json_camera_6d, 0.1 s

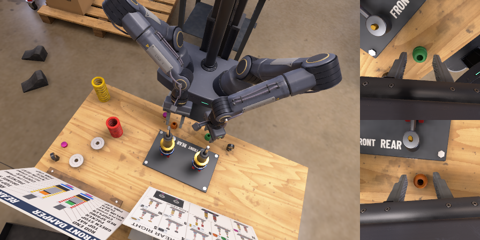R -25 15 976, -17 74 66, -97 -24 3, 48. L 127 63 969, -9 45 89, -30 -87 40, 48. Base. Camera 916, 8 -45 -89
{"right": {"position": [-0.025, 0.015, 0.976], "rotation": [-0.176, 0.632, -0.754, -0.970, -0.240, 0.025], "gripper": 0.048}, "left": {"position": [0.127, 0.063, 0.969], "rotation": [-0.951, 0.229, -0.207, -0.297, -0.865, 0.404], "gripper": 0.048}, "base": [0.000, 0.000, 0.000]}

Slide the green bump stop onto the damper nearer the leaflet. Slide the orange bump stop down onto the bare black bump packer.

{"right": {"position": [-0.027, 0.023, 0.993], "rotation": [-0.176, 0.632, -0.755, -0.971, -0.239, 0.025], "gripper": 0.019}, "left": {"position": [0.126, 0.071, 0.985], "rotation": [-0.954, 0.222, -0.203, -0.288, -0.868, 0.405], "gripper": 0.019}, "base": [0.000, 0.000, 0.000]}
